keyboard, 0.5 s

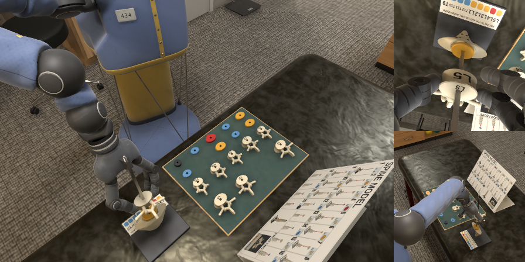R -162 654 291, 28 92 -27, 57 6 82, 47, tips 0 -35 177, 15 37 178, -15 32 179. Base. Camera 1551, -2 79 61, 100 3 0

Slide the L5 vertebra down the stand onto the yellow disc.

> f69 w1 x15
